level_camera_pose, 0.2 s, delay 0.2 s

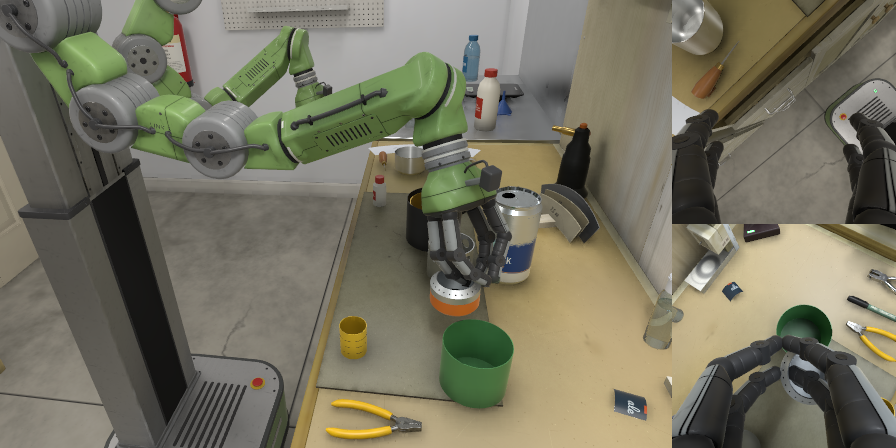R 173 383 509, 24 87 -44, -91 4 -42, 0, tips 18 -8 146, 18 5 146, -18 10 147, -18 -10 147. L -44 443 1209, 28 94 -17, -78 12 -62, 126, tips 18 74 147, 18 -74 147, -18 -74 147, -18 74 147. Base. Camera 531, -2 50 86, 100 4 0
R543596377524587456409504458000t500500500i500500500m500500500r500500500 L489611552528594483422512438126t500500500i500500500m500500500r500500500 B500500500

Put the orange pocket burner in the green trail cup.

R545596373524587456409504458000t500502499i500497498m500492497r500508497
